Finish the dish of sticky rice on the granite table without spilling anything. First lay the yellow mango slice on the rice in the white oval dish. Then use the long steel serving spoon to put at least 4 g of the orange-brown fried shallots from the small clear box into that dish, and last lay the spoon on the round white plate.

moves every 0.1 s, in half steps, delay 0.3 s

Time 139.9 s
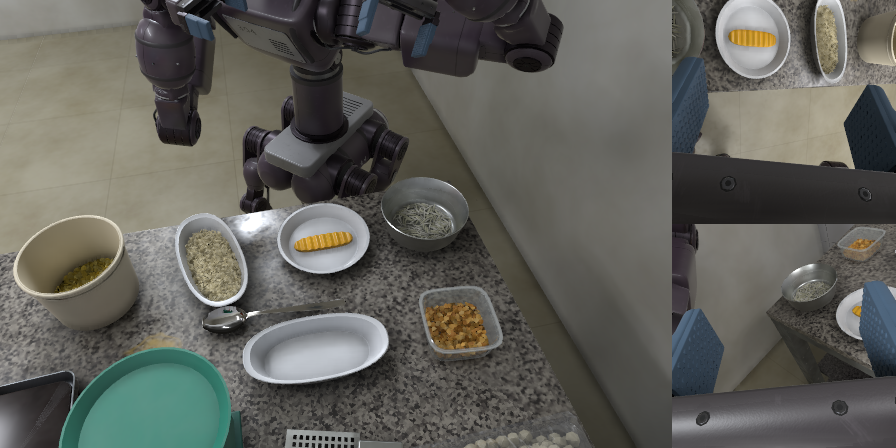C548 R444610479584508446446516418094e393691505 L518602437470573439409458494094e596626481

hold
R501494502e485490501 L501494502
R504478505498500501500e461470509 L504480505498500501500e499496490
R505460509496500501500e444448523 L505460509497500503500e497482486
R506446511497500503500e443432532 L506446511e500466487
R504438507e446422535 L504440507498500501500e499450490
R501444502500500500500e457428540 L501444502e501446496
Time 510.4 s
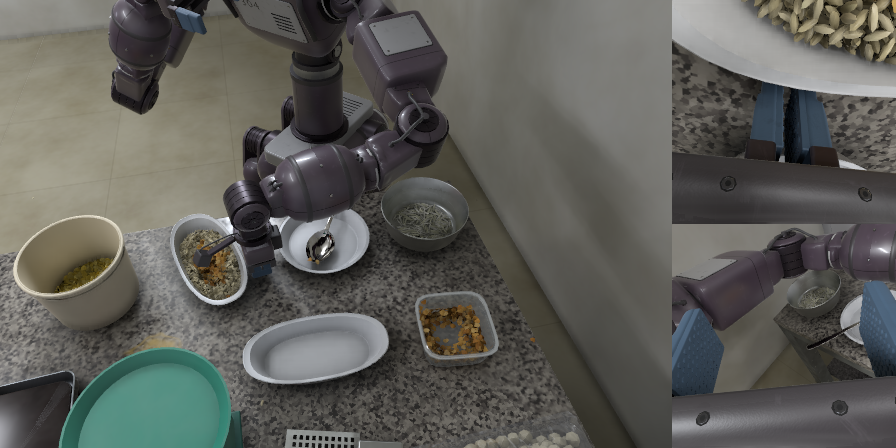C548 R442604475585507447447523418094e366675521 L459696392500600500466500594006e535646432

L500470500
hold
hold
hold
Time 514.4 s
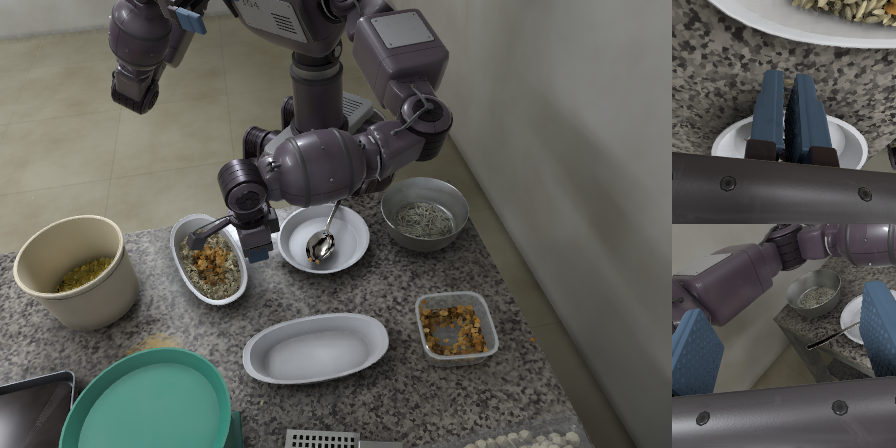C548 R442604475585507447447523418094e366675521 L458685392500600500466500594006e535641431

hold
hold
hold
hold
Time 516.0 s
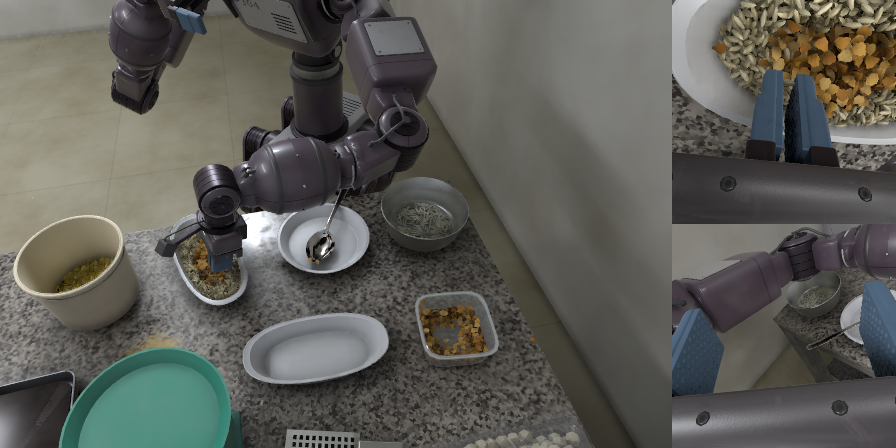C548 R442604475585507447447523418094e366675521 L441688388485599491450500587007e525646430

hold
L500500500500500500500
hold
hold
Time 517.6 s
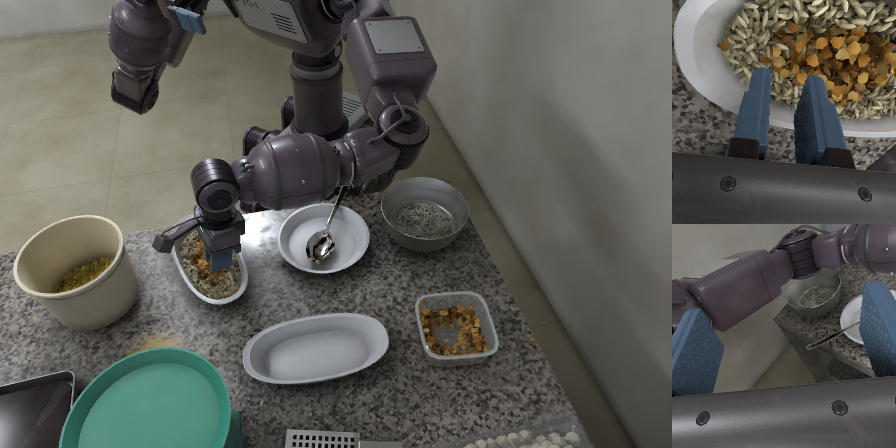C548 R442604475585507447447523418094e365675521 L441682388485598490448500586020e525645430

L602448489492464507512
L606452489492462507500
L608454489490462508512
L608454489489462506500
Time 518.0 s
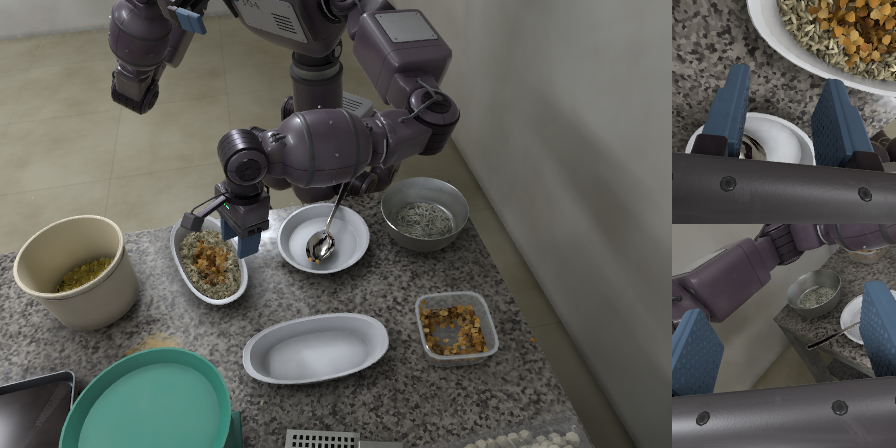C548 R442604475585507447447523418094e365675521 L456668386483597483434502575050e537637431

L608452489491462505512
L610452488492462507500
L610454488492464507510
L604454490492466507500
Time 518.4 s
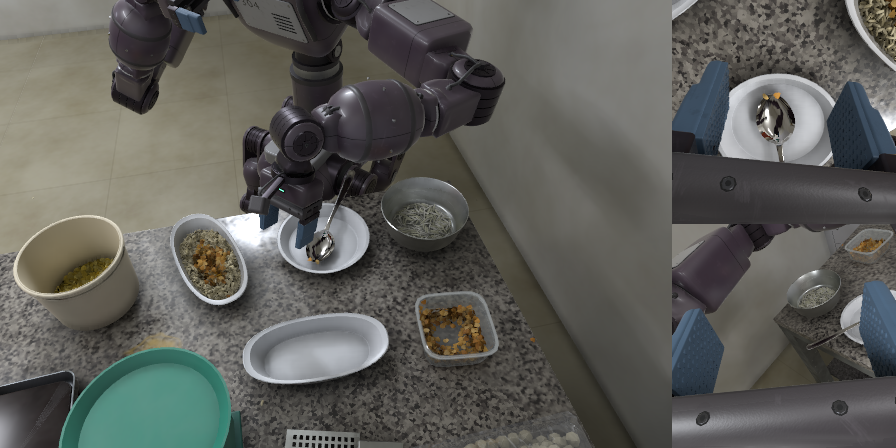C548 R442604475585507447447523418094e365675521 L477659384485595472416503555074e557627438

L592458492491468505504
L572468494493476504500
L547478497494484502500
L524490496498492501500
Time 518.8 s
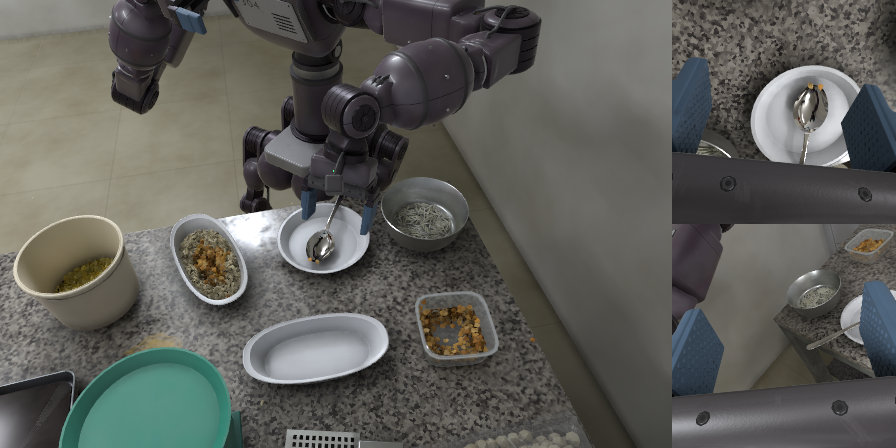C548 R442604475585507447447523418094e365675521 L499649382488592463405501532094e572609450

L508498497500496500500
hold
L500498500
hold
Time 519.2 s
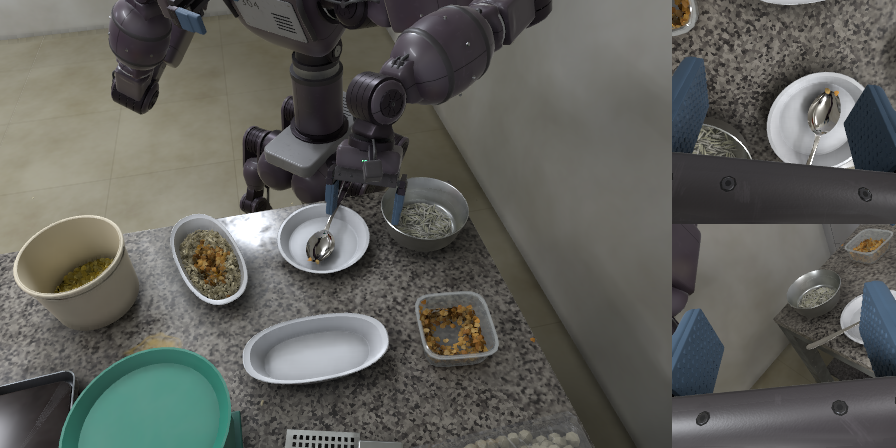C548 R442604475585507447447523418094e365675521 L507645381491591459403500522094e575592458

hold
hold
hold
hold
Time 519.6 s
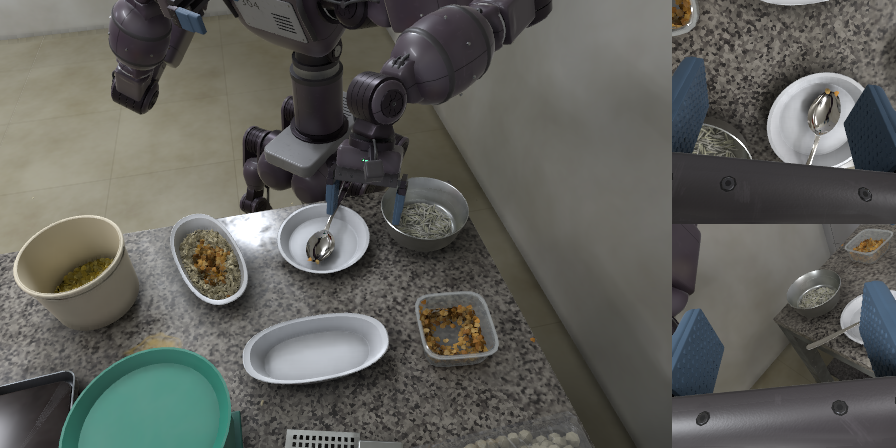C548 R442604475585507447447523418094e365675521 L507645381491591459402500522094e575592458

hold
hold
hold
hold
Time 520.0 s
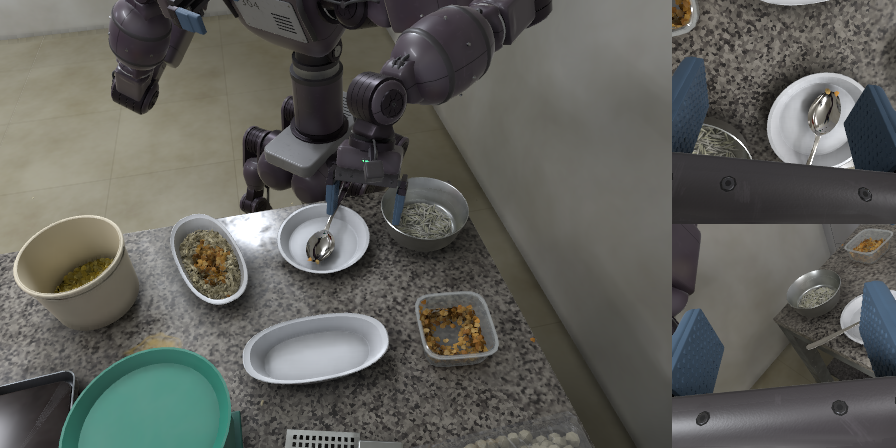C548 R442604475585507447447523418094e365675521 L507645381491591459402500522094e575592458

hold
hold
hold
hold
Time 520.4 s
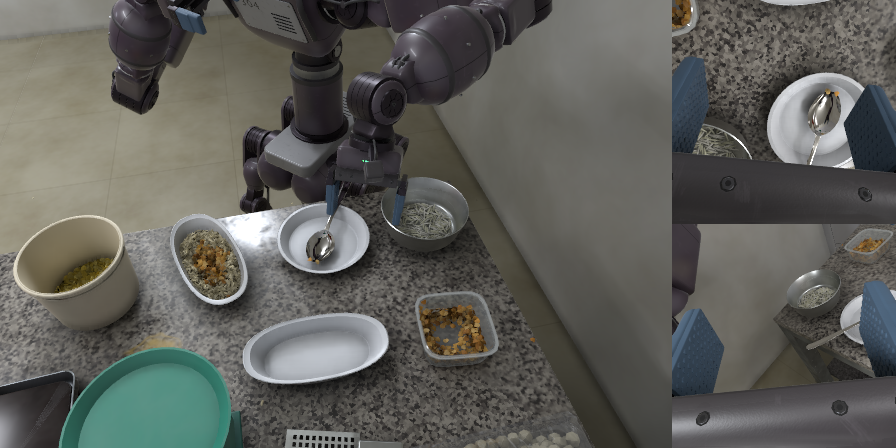C548 R442604475585507447447523418094e365675521 L507645381491591459402500522094e575592458

hold
hold
hold
hold
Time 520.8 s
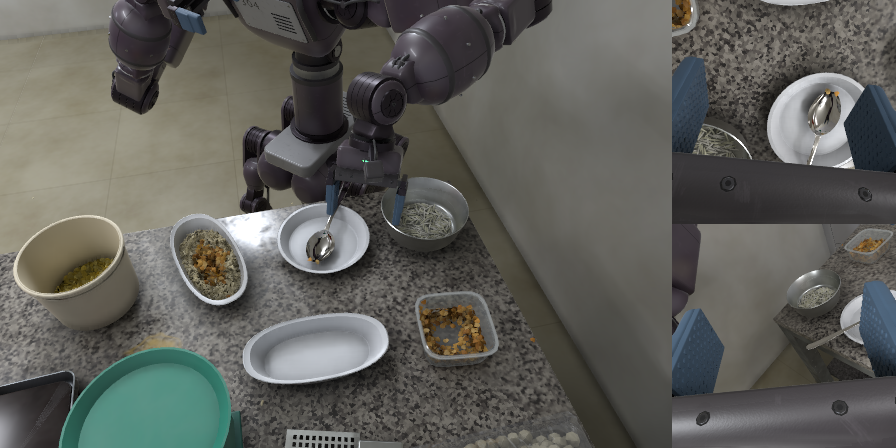C548 R442604475585507447447523418094e365675521 L507645381491591459402500522094e575592458

hold
hold
hold
hold
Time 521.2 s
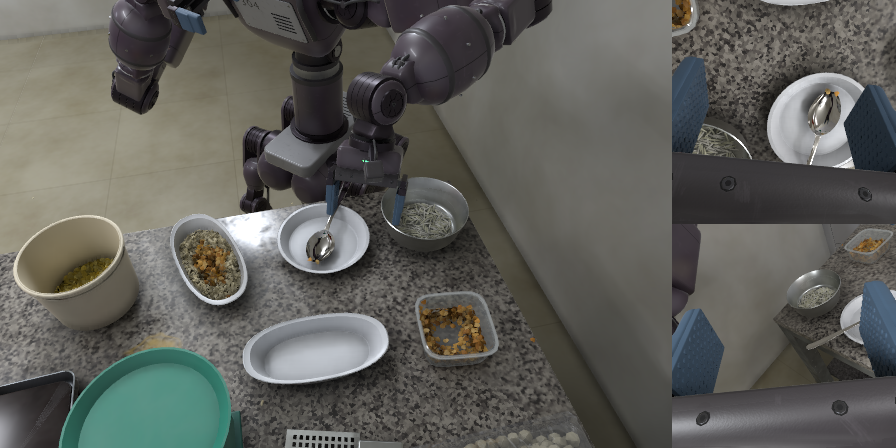C548 R442604475585507447447523418094e365675521 L507645381491591459402500522094e575592458

hold
hold
hold
hold
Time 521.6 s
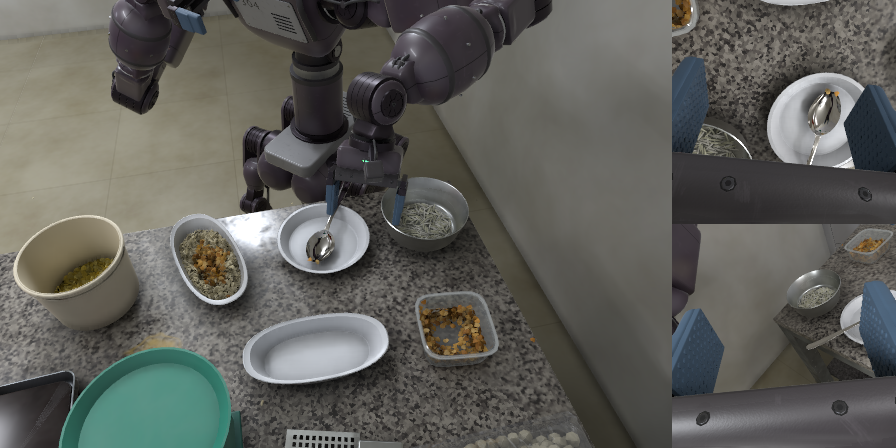C548 R442604475585507447447523418094e365675521 L507645381491591459402500522094e575592458

hold
hold
hold
hold
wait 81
done
